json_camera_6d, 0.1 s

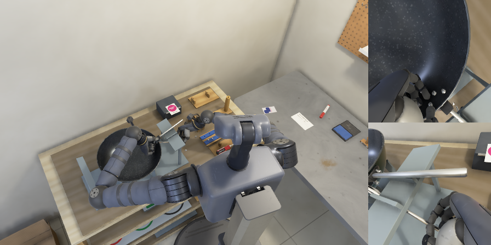R -27 114 1661, -36 93 11, -64 -33 70, 0, tips 18 41 105, 19 56 107, 7 45 63, -11 43 56, -22 42 51. L -136 107 1569, 76 0 64, 49 -65 -58, 5, tips 17 -33 106, 18 -62 108, 6 -43 72, -10 -41 64, -22 -39 59. Base. Camera 1478, 2 -62 -78
{"right": {"position": [-0.027, 0.114, 1.661], "rotation": [-0.684, -0.177, -0.708, -0.636, -0.331, 0.697], "gripper": 0.000, "thumb": [0.018, 0.041, 0.105], "index": [0.019, 0.056, 0.107], "middle": [0.007, 0.045, 0.063], "ring": [-0.011, 0.043, 0.056], "little": [-0.022, 0.042, 0.051]}, "left": {"position": [-0.136, 0.107, 1.569], "rotation": [-0.419, -0.761, 0.496, 0.490, -0.649, -0.582], "gripper": 0.005, "thumb": [0.017, -0.033, 0.106], "index": [0.018, -0.062, 0.108], "middle": [0.006, -0.043, 0.072], "ring": [-0.010, -0.041, 0.064], "little": [-0.022, -0.039, 0.059]}, "base": [0.000, 0.000, 0.000]}

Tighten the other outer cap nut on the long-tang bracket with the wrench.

{"right": {"position": [-0.025, 0.114, 1.661], "rotation": [-0.701, -0.193, -0.687, -0.654, -0.209, 0.727], "gripper": 0.000, "thumb": [0.022, 0.063, 0.090], "index": [0.028, 0.026, 0.073], "middle": [0.007, 0.045, 0.063], "ring": [-0.010, 0.043, 0.056], "little": [-0.022, 0.042, 0.051]}, "left": {"position": [-0.136, 0.107, 1.569], "rotation": [-0.420, -0.760, 0.496, 0.490, -0.650, -0.581], "gripper": 0.000, "thumb": [0.018, -0.037, 0.105], "index": [0.018, -0.058, 0.106], "middle": [0.006, -0.043, 0.072], "ring": [-0.010, -0.041, 0.064], "little": [-0.021, -0.039, 0.058]}, "base": [0.000, 0.000, 0.000]}
